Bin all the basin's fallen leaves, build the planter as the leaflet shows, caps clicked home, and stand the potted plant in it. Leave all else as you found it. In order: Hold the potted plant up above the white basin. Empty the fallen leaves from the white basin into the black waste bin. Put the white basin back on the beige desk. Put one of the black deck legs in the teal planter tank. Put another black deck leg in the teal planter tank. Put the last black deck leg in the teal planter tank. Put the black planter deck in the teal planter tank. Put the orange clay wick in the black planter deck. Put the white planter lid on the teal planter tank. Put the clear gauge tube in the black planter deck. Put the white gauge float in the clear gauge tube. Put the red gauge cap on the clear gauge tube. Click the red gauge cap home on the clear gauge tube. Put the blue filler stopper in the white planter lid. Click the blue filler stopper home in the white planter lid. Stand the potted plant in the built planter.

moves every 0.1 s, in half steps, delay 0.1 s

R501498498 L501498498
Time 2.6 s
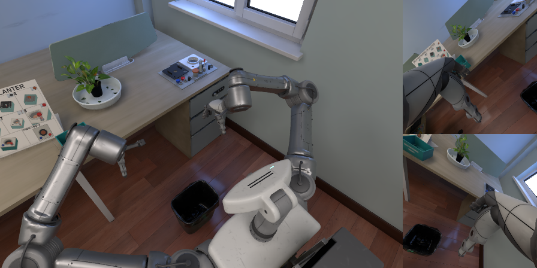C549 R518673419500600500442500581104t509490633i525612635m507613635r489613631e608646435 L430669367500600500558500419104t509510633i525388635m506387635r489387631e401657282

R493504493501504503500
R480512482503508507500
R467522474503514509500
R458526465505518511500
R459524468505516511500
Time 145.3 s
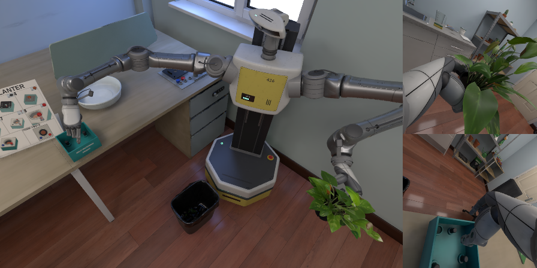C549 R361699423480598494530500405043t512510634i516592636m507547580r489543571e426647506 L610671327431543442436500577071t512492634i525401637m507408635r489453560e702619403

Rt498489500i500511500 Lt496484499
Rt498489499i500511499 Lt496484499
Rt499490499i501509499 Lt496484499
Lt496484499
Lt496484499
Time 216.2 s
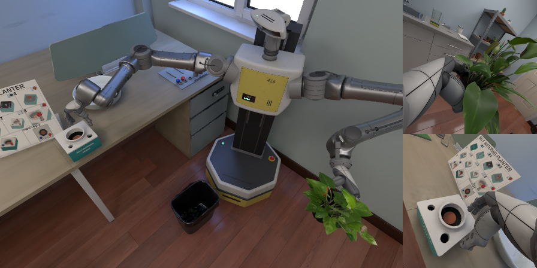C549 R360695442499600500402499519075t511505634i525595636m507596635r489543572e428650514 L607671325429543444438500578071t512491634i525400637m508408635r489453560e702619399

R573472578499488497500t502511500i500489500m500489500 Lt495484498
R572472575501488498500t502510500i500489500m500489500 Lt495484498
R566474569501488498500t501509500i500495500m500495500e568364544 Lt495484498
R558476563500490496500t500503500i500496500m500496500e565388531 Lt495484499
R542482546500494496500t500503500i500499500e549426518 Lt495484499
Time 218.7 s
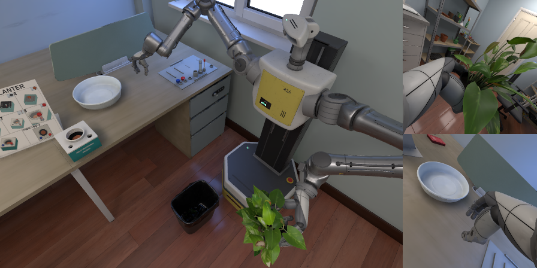C549 R420688541500600500415500552042t514522634i525580635m507580635r489543572e509604571 L553671311411543483482500598071t512492634i525400637m507408635r489453560e673618335

Lt494484499 B507546416
Lt493484499 B507546418
Lt493484499 B507544421
Lt493484499 B506542425
Lt493484498 B505538431
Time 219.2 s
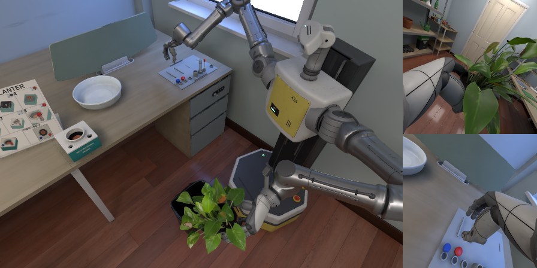C549 R459688574500600500434500575042t514522634i525580635m507580635r489543572e554604577 L518671316411543510512500599071t512492634i525400637m507408635r489453560e640618303

Lt493484498 B505535437
Lt493484498 B505531444
Lt493484499m501514498 B504527452
Lt493484499 B502523460
Lt493484499 B501518469
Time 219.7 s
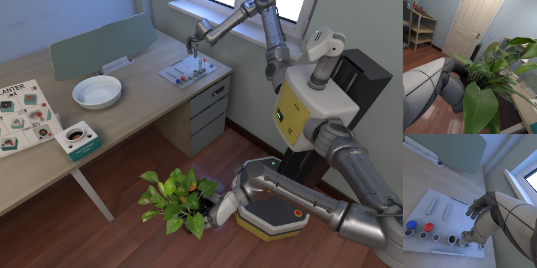C549 R491688590500600500451500587042t514522634i525580635m507579635r489543572e586604573 L495671325415543529532500595071t512492634i525400637m508408635r489453560e610618287

Lt493484498 B501512479
Lt493484498 B501506489
Lt493484498
Lt493484499
Lt493484499
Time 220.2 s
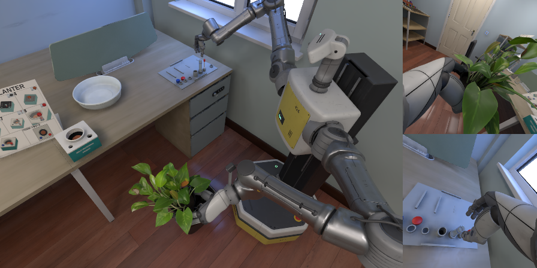C549 R500688593500600500455500589042t514522634i525580635m507579635r489543572e596604570 L490671328416543533537500593071t512491633i525400637m508408635r489453560e601618283

Lt493484499
Lt493484499
Lt494484498
Lt494484498m499514497
Lt494484498
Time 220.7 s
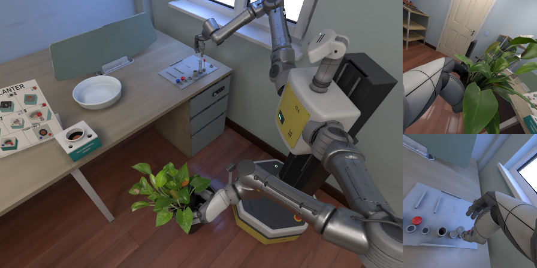C549 R500688593500600500455500589042t514522634i525580635m507580635r489543572e596604570 L490671328416543533537500593071t512491634i525400637m508408635r489453560e601618283

Lt494484499
Lt494484499
R503498501 Lt494484499
R509498506 Lt494484499
R515500512500502500500 Lt494484499
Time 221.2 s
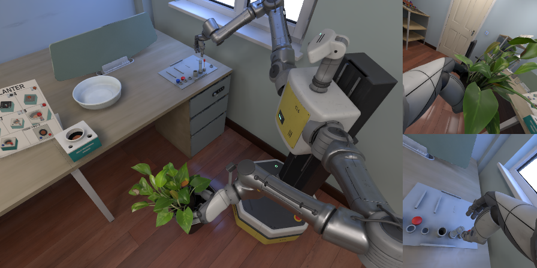C549 R500688593500600500455500589042t514522634i525580635m507579635r489543572e596604570 L490671328416543533537500593071t512492634i525400637m508408635r489453560e601618283

Lt494484499
R507498503 Lt494484499
Lt494484499
Lt494484498
Lt494484498
Lt494484498
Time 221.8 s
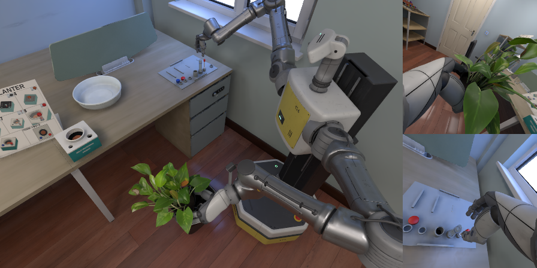C549 R502688595500600500456500590042t514522634i525580635m507580635r489543572e597603569 L490671328416543533537500593071t512492634i525400637m508408635r489453560e601618283

Lt494484499
Lt494484499
Lt494484499
Lt494484499
Lt494484499
Lt494484499
Lt494484499
R501500502 Lt494484499
Lt494484499
Lt494484498
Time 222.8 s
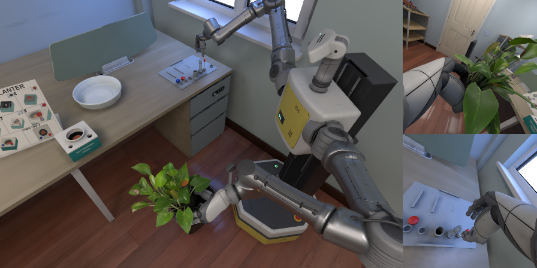C549 R502688595500600500456500590042t514522634i525580635m507580635r489543572e597603569 L490671328416543533537500593072t512492634i525400637m508408635r489453560e601618283

Lt494484498
Lt494484498
R503506498 Lt494484499
R502524499 Lt494484499
R502544499 Lt494484499
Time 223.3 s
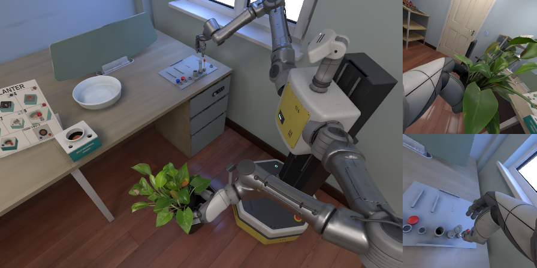C549 R502689595500600500456500590042t514522634i525580635m507580635r489543572e597603570 L490671328416543533537500593071t512492634i525400637m508408635r489453560e601618283

R500558500 Lt494484499
R502554499 Lt494484499
R503542501 Lt494484499
R503522498 Lt494484499
R503508498 Lt494484499
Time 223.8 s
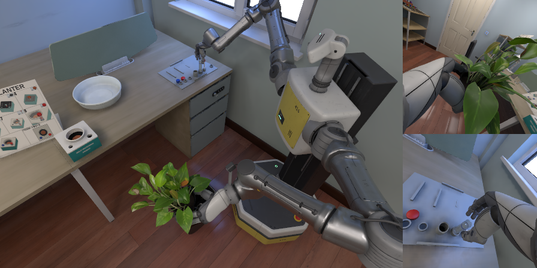C549 R502703595500600500456500590042t514522634i525580635m507580635r489543572e593610573 L490671328416543533537500593072t512492634i525400637m508408635r489453560e601618283

Lt494484498
Lt494484498
Lt494484498
Rt501503500i500497500m500497500 Lt494484499
Rt501505500i500495500m500495500 Lt494484499
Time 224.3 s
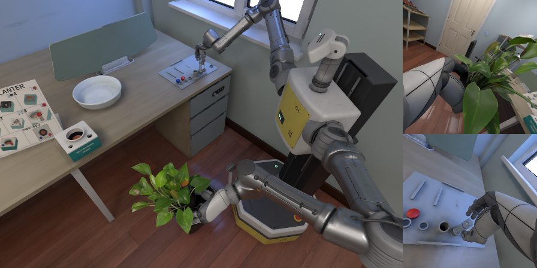C549 R502703595500600500456500590042t514522634i525580635m507579635r489543572e593610573 L490671328416543533537500593071t512492633i525400637m508408635r489453560e601618283

Ri500495500 Lt494484499
Rt501504500i500495500m500495500 Lt494484499
Rt501503500i500495500m500495500 Lt494484499
Rt500503500i500495500m500495500 Lt494484499
Rt500503500i500495500m500495500 Lt494484499
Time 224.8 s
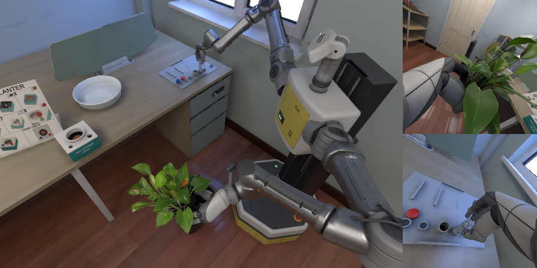C549 R502703595500600500456500590027t515528634i525572635m507572635r489543572e593610573 L490671328416543533537500593072t512492634i525400637m508408635r489453560e601618283

Rt500503500i500495500m500495500 Lt494484499
Rt501504500i500495500m500495500 Lt494484498
Ri500495500m500495500 Lt494484498
Rt501504500i500495500m500495500 Lt494484498
Rt500499500i500494500m500499500 Lt494484499
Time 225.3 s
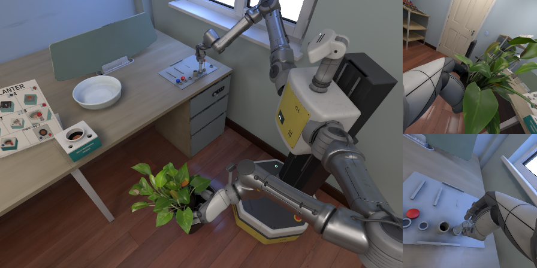C549 R502703595500600500456500590017t515532634i526565636m507565636r489543572e593610573 L490671328416543533537500593071t512492633i525400637m508408635r489453560e601618283

Rt500506499i499497499m500498499r500500499 Lt494484499
Rt501513496i499496497m500496497r500500497 Lt494484499
Rt502517495i499496497m500494497 Lt494484499
Rt501512497m500496498r500500497 Lt494484499
Rt501511497i499493498m499494498r500500497 Lt494484499
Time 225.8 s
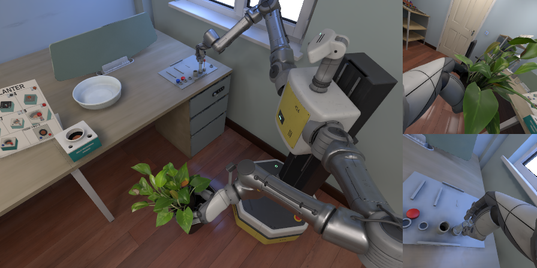C549 R502703595500600500456500590014t516534634i526564635m507564635r489543569e593610573 L490671328416543533537500593072t512492634i525400637m508408635r489453560e601618283

Rt501511497r500500497 Lt494484499
Rt501512497r500500497 Lt494484499
Rt501513496r500501497 Lt494484498
Rt501513496m500494497r500501497 Lt494484498
R502488499t501513496i498493498m500493497r500501497 Lt494484498
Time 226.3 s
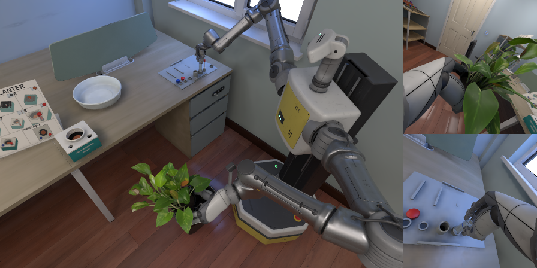C549 R502703595500600500456500590014t516534634i526563635m506563635r489544564e593610573 L490671328416543533537500593071t512492634i525400637m508408635r489453560e601618283

R502470499t501514496i498492498r500501497 Lt494484499
R503444501t501514496 Lt494484499
R502418499t501514496r500501499 Lt494484499
R502404499t501515496r500502499 Lt494484499
R503406498t501515496 Lt494484499
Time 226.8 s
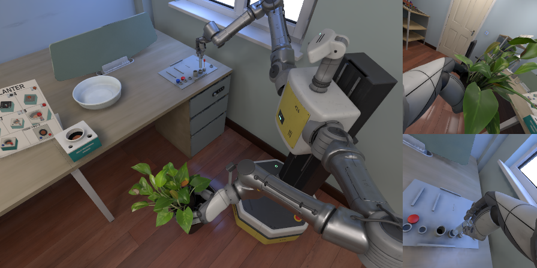C549 R502690595500600500456500590013t516534634i526563636m506563635r489545561e596605570 L490671328416543533537500593072t512492634i525400637m508408635r489453560e601618283

R502422499t501515496i498491497 Lt494484499
R503446501t501516495 Lt494484499
R501470502t501516495m500492497 Lt494484499
Rt501516495 Lt494484498
R502496499t501516495 Lt494484498
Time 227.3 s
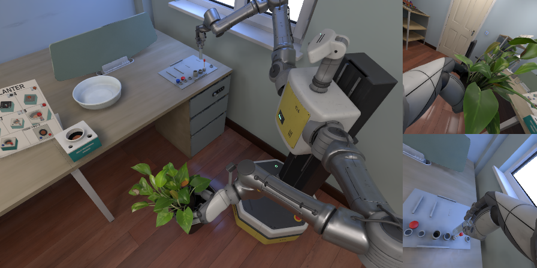C549 R502675595500600500456500590013t516534634i525563636m507563635r489547560e600599567 L490671328416543533537500593072t512492634i525400637m508408635r489453560e601618283

Rt501516495 Lt494484498
Rt501516495 Lt494484499
Rt501516495 Lt494484499 B500499502
Rt500516495 Lt494484499 B500496508
Rt500516495 Lt494484499 B499491517
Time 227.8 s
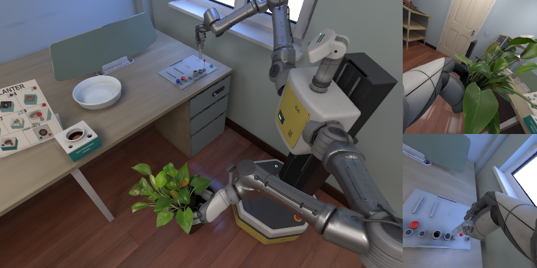C549 R501675595500600500456500590013t516534634i525563636m507563635r489547560e600599567 L491671328416543533536500593072t512492634i525400637m508408635r489453560e601618283

Rt500516495 Lt494484499 B499485527
Rt500516495 Lt494484499 B499480536
Rt500516495 Lt494484499 B499475545
Rt500516495 Lt494484499 B498471553
Rt500516495 Lt494484498 B499468559
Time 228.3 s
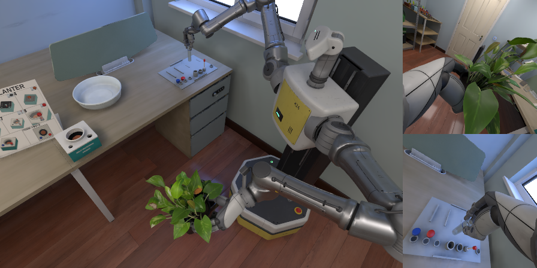C549 R481675587500600500445500583013t516534634i525563636m507563635r489547560e584599571 L504671321413543522525500597072t512492634i525400637m508408635r489453560e616618289

Rt500516495 Lt494484498 B499465566
Rt500516495 Lt494484498 B499461572
Rt500516495 Lt494484499 B499459576
Rt500516495 Lt494484499 B499457580
Rt500516495 Lt494484499 B499455583
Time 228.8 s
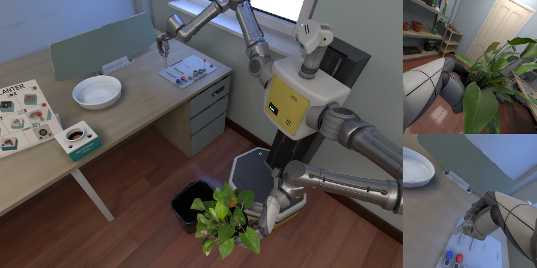C549 R443675563500600500426500567013t516534634i525563636m507563635r489547560e549599574 L533671311410543499499500600071t512492633i525400637m508408635r489453560e649618308

Rt500516495 Lt494484499 B499454584
Rt500516495 Lt494484499 B500454585
Rt500516495 Lt494484499 B500455584
R502498500t500516495 Lt494484499 B499456582
Rt500516495 Lt494484499 B499458579
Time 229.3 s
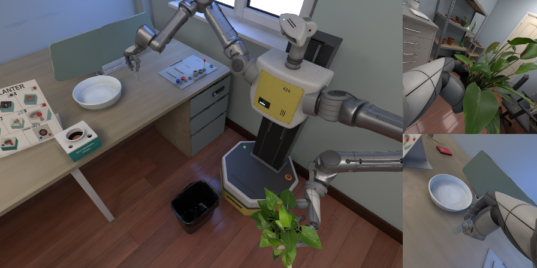C549 R407675523500600500409500541013t516534634i525563636m507563635r489547560e505599566 L569671311414543472469500595072t512492634i525400637m508408635r489453560e681618343

Rt500516495 Lt494484498 B499460575
Rt500516495 Lt494484498 B499462570
Rt500516495 Lt494484498 B499465564
Rt499516495 Lt494484499 B499469558
Rt499516495 Lt494484499 B499473550
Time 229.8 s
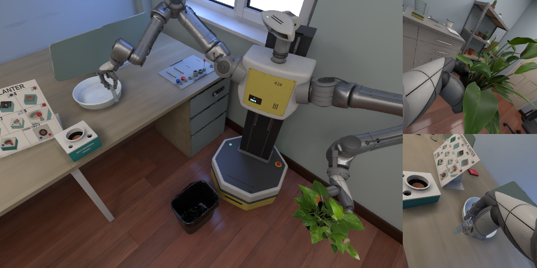C549 R388675482500600500401500516013t516534634i525563636m507563635r489547560e470599548 L599671319425543451445500584071t512492633i525400637m508408635r489453560e699618380

Rt499516495 Lt494484499 B499477542
Rt499516495m500493497 Lt494484499 B499482534
Rt499516495 Lt494484499 B499487525
Rt499516495 Lt494484499 B499492515
Rt499516495 Lt494484499
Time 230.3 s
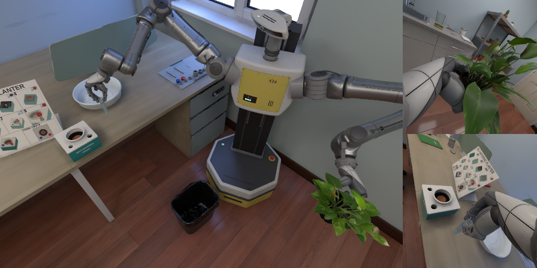C549 R382675460500600500400500503013t516534634i525563636m507563635r489547560e454599534 L613671325432543441435500576072t512492634i525400637m508408635r489453560e705618401

Rt499516495 Lt494484499
Rt499516495 Lt494483498
Rt499516495 Lt494483498
Rt499516495 Lt494484498
Rt499516495 Lt494484499
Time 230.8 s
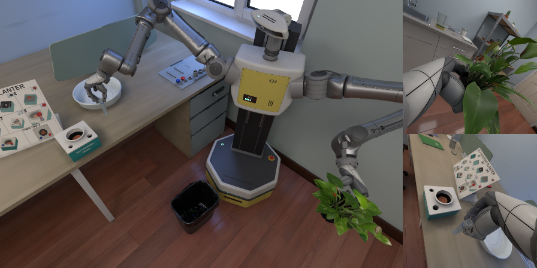C549 R383675459500600500400500503013t516534634i525563636m507563635r489547560e453599533 L614671325432543441435500576071t512491634i525400637m508408635r489453560e705618403

Rt499516495 Lt494484499
Rt499516495 Lt494484499
Rt499516495 Lt494484499
Rt499516495 Lt494484499
Rt499516495 Lt494484499
R500498500500496500500t499516495 Lt494484498
R497500496500490500500t499516495 Lt494484498
R496502491500482500500t499516495 Lt494484498
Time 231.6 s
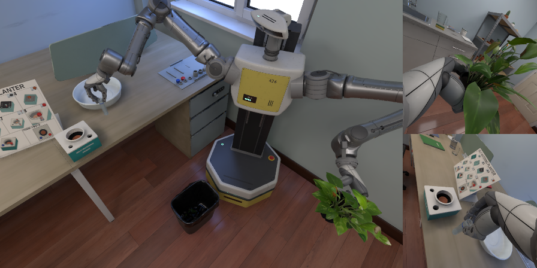C549 R382675459500600500400500501013t516534634i525563636m507563635r489547560e453599533 L614671326432543441435500576071t512492634i525400637m508408635r489453560e705618403

R493502484500476500500t499516495 Lt494484499
R490502481499470502500t499516495 Lt494484499
R488504480499464502500t499516495 Lt494484499
R488504480497462501500t499516495 Lt494484499
R488504480498464499500t499516495 Lt494484499
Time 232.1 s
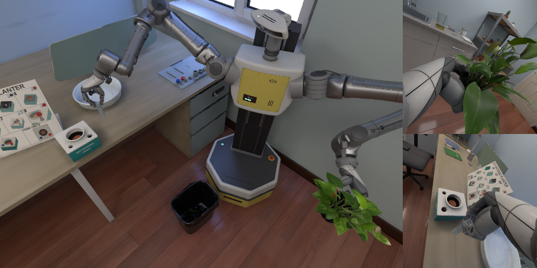C549 R380677454500600500403500475013t516534634i525563636m507563635r489547560e452601534 L614671325432543441435500576071t512492634i525400637m508408635r489453560e705618403

R489506478500464500500t499516495 Lt494484499
R488506477499464502500t499516495i499491497 Lt494484499
R488504477499464502500t499516495m499493497 Lt494484498
R489504478500462500500t499516495 Lt494484498
R489504478500462500500t499516495 Lt494484498
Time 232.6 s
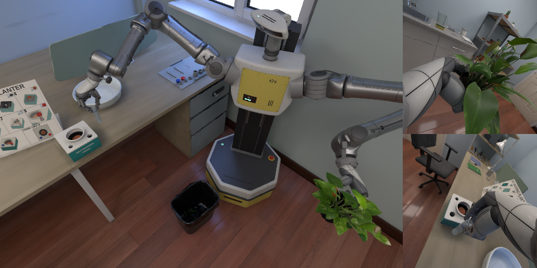C549 R376679448500600500417500444013t516534634i526563636m507563635r489547560e448606533 L614671326432543441435500576071t512492634i525400637m508408635r489453560e705618403

R489504478498464499500t499516495 Lt494484499
R487504479497464501500t499516495 Lt494484499
R487504479499464502500t499516495 Lt494484499
R488504480499464502500t499516495 Lt494484499
R489504478500462500500t499516495 Lt494484499
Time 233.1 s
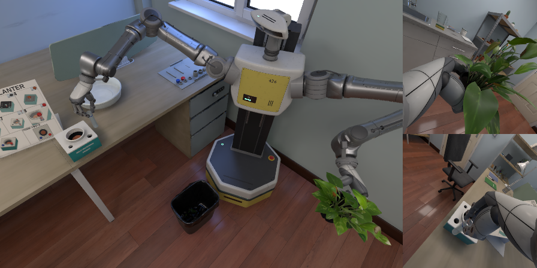C549 R373681441500600500440500420013t516534634i526563636m507563635r489547560e442614531 L614671326432543441435500576071t512492634i525400637m508408635r489453560e705618403

R489506478500462500500t499516495 Lt494484499
R489506478502464501500t498516495 Lt494484499
R489504478501464503500t498516495 Lt494484498
R489504478500464500500t498516495 Lt494484498
R490504481500466500500t498516495 Lt494484498
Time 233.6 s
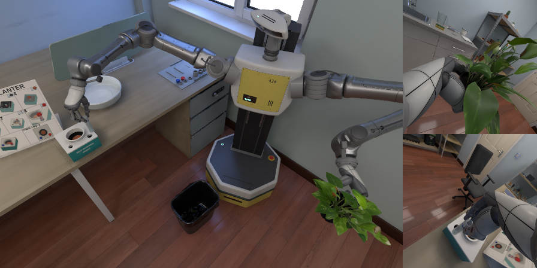C549 R369683435500600500470500405013t516534634i526563636m507563635r489547560e435625524 L614671326432543441435500576071t512492634i525400637m508408635r489453560e705618403

R492504482500470500500t498516495 Lt494484499
R493502487500476500500t498516495 Lt494484499
R498500492500484500500t498516495 Lt494484499
R499498497499492502500t498516495 Lt494484499
Rt498516495 Lt494484499
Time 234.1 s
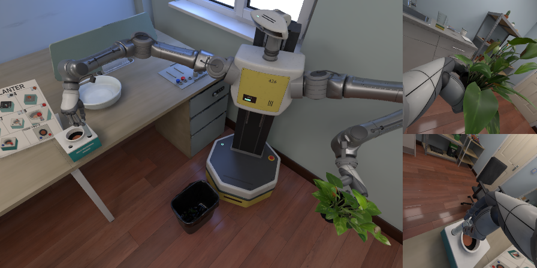C549 R367684431501600500492500400013t516534634i526563636m507563635r489547560e431634515 L614671325432543441435500576071t512492634i525400637m508408635r489453560e705618403

Rt498516495 Lt494484499
Rt498516495 Lt494484499
Rt498516495 Lt494484498
Rt498516495 Lt494484498
R503496502t498516495 Lt494484498
Rt498516495 Lt494484499
Rt498516495 Lt494484499
Rt498516495 Lt494484499
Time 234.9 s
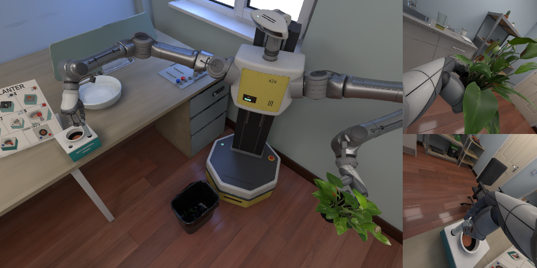C549 R367684431500600500492500400013t516534634i526563636m507563635r489547560e431635515 L614671326432543441435500576071t512492634i525400637m508408635r489453560e705618403

Rt498516495 Lt494484499
R503502504t498516495 Lt494484499
R503508504497500501500t498516495 Lt494484499
R501512503t498516495 Lt494484499
R501514503t498516495 Lt494484498
R503510502t498516495 Lt494484498
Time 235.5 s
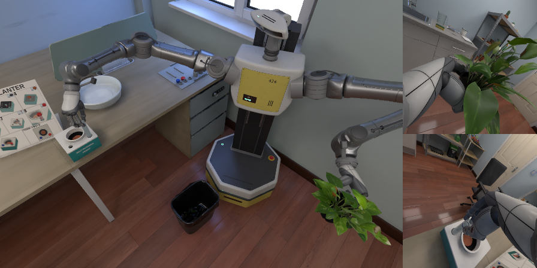C549 R367686431500600498492498400013t516534634i526563636m507563635r489547560e431635516 L614671326432543441435500576071t512492634i525400637m508408635r489453560e705618403

Rt498516495 Lt494484498
Rt498516495i498491496 Lt494484499
Rt498516495 Lt494484499
Rt498516495 Lt494484499
Rt498516495i498491497 Lt494484499
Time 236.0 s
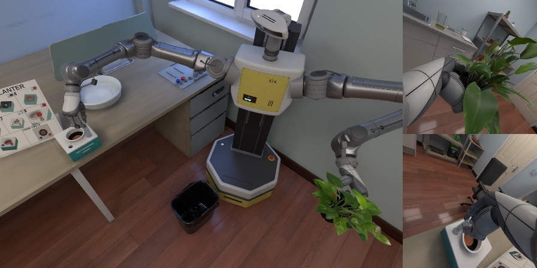C549 R367687431500600498492498400013t516534634i526563635m507563635r489547560e431635516 L614671326432543441435500576071t512492634i525400637m508408635r489453560e705618403

R502500501t498516495 Lt494484499
R502514501t498516495 Lt494484499
R502532501t498516495 Lt494484499
R503546502t498516495 Lt494484498
R503548504t498516495 Lt494484498
R503544504t498516495 Lt494484498
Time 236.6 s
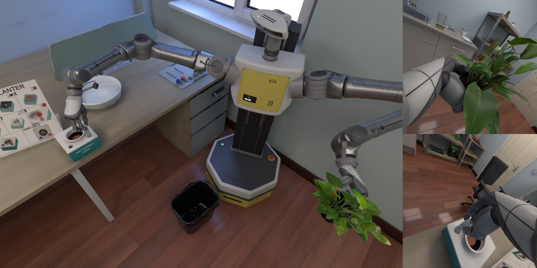C549 R367694431500600498492498400013t516534634i526563635m507563635r489547560e430637516 L614671326432543441435500576071t512492634i525400637m508408635r489453560e705618403

R502536501t498516495 Lt494484499
R502526501t498516495 Lt494484499
R503514502t498516495 Lt494484499
R503504502t498516495 Lt494484499
Rt498516495 Lt494484499
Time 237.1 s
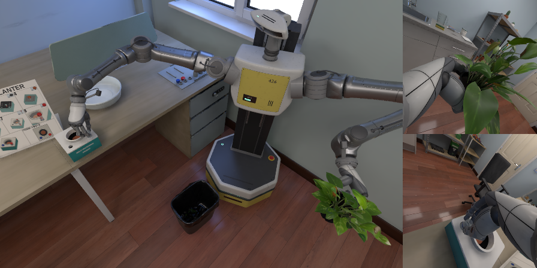C549 R367703431500600498492498400013t516534634i526563635m506563635r489547560e430640515 L614671326432543441435500576071t512492634i525400637m508408635r489453560e705618403

Rt498516495 Lt494484499
Rt498516495 Lt494484499
Rt498511497i498494498m500495498 Lt494484498
Rt499503499i500498499m500499499 Lt494484498
R501498503t500499500i500501500m500501500 Lt494484498
Lt494484499
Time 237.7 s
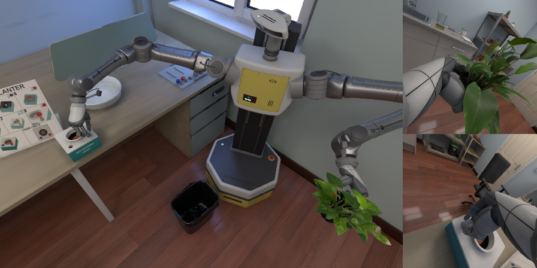C549 R367703431500600498492498400014t516533634i526563635m507563635r489547560e430640515 L614671326432543441435500576071t512492634i525400637m508408635r489453560e705618403

R502496501i500501500m500501500 Lt494484499
Rt500499500i500501500m500501500 Lt494484499
Rt500497500i500503500m500504500 Lt494484499
Rt499492500i500509500m500510500r500498504 Lt494484499
Ri500510500m500510500r500499505 Lt494484499
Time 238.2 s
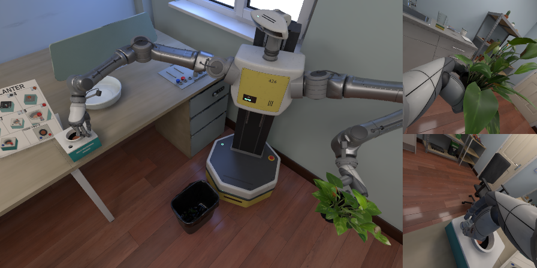C549 R367703431500600498492498400019t515531634i526566635m507566635r489547560e430640515 L614671326432543441435500576071t512492634i525400637m508408635r489453560e705618403

Rt499496500r500499506 Lt494484499
Ri499503500r500499506 Lt494484499
R503496502t500501500r500499505 Lt494484498
Rr500498504 Lt494484498
Rr500499503 Lt494484498
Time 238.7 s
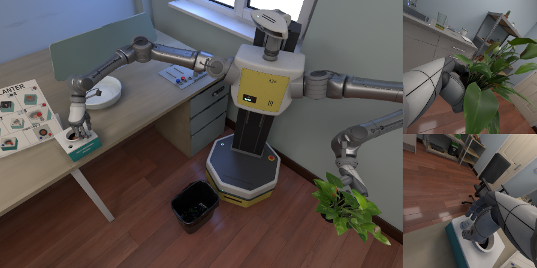C549 R367703431500600498492498400035t514525634i526575635m507576635r489545569e430640515 L614671326432543441435500576071t512492634i525400637m508408635r489453560e705618403

Lt494484499
Lt494484499
Lt494484499
R502486501t500501500m500499500 Lt494484499
R502472501t500506499i500497499m500497499r500500499 Lt494484499
R507460516500492500500t500501500i500498500m500498500r500499500 Lt494484499
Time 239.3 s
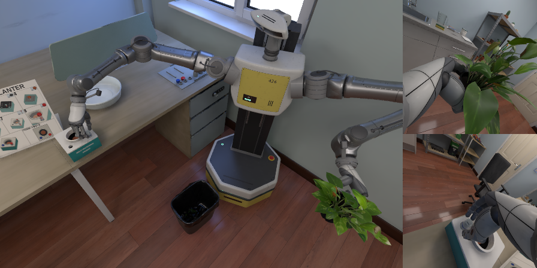C549 R367702431500600498492498400034t514526634i525575635m507576635r489544571e430639516 L614671326432543441435500576071t512492634i525400637m508408635r489453560e705618403

R516458537500484500500t500503500i500498500m500498500r500500499 Lt494484499
R521464556500476500500t500508498i500496499m500496499r500500498 Lt494484498
R526474568500470500500t500501500i500499500m500499500r500501500 Lt494484498
R529480574501466498500t500498500i500501500m500501500r500500501 Lt494484498
R529482574501464498500t499495501 Lt494484499
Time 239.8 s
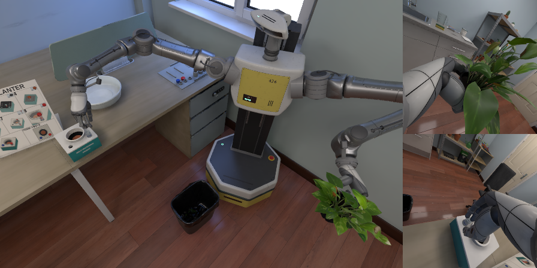C549 R370694441500600498508498400022t516533633i525571635m507571634r489544570e433632521 L614671326432543441435500576071t512492634i525400637m508408635r489453560e705618403

R529484574503464499500 Lt494484499
R531484575503466499500 Lt494484499
R529484571503468499500 Lt494484499
R524486559501472498500 Lt494484499
R518490545501478498500 Lt494484499
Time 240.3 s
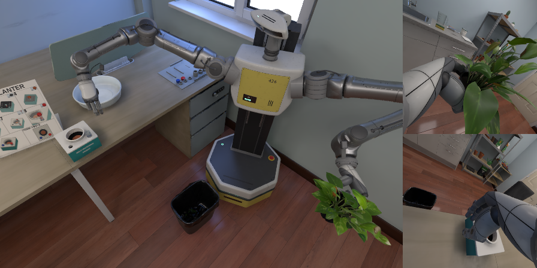C549 R378690460499600499538500407029t515528634i525573635m507574635r489543571e437623526 L614671326432543441435500576071t512492634i525400637m508408635r489453560e705618403

R513492530501486498500 Lt494484499
R508494518501492498500 Lt494484499
Lt494484498
Lt494484498
Lt494484498
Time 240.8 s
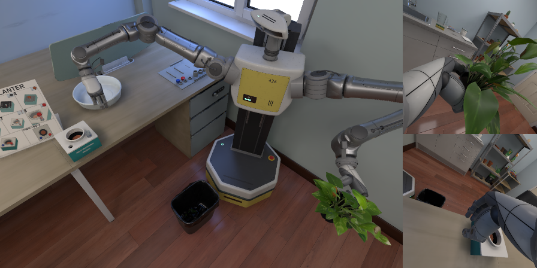C549 R380688467500600499549499413029t515528634i525573635m507574635r489543571e438620527 L614671326432543441435500576071t512492634i525400637m508408635r489453560e705618403

Lt494484499
R503498502 Lt494484499 B500501498
Lt494484499 B500505491
Lt494484499 B501510482
Lt494484499 B502515472
